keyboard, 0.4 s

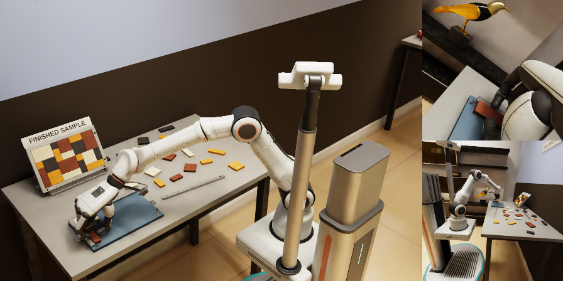R -391 1113 1193, -18 97 -16, -73 -24 -64, 9, tips 25 43 155, 25 84 157, 9 64 89, -14 61 79, -31 59 72. Base. Camera 1982, 1 52 86, 100 -2 0

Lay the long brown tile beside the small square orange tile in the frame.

> a1 r2 z7 thumb -1 -6 1 index -1 6 0 middle 0 0 2 ring 0 -1 1 little -1 0 1
